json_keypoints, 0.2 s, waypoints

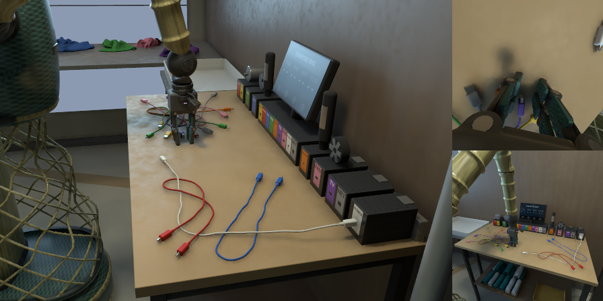R 599 -238 19, -1 0 -100, -98 -18 1, 30. Base. Camera 565 -1401 523, 13 89 -43, 99 -13 2
{"arm": {"points": [600.0, -238.3, 138.5, 623.7, -233.8, 18.4, 574.4, -242.9, 18.7]}, "base": [0.0, 0.0, 0.000]}

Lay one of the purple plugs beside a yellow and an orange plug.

{"arm": {"points": [600.3, -237.8, 152.2, 623.7, -233.1, 32.0, 574.5, -242.2, 32.5]}}
